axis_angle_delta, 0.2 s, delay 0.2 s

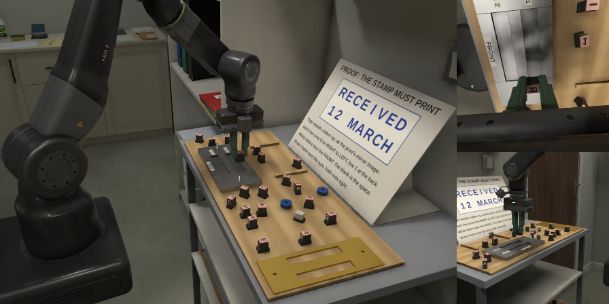R 509 99 77, 0 1 -100, 99 -10 0, 17. Base. Camera 108 -727 554, 36 81 -46, 91 -41 0

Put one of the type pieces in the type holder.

position: 0.4 -0.2 -2.1; rotation: 0.08 1.00 0.00 6.2; gripper: 1.3
base: 0.0 0.0 0.0
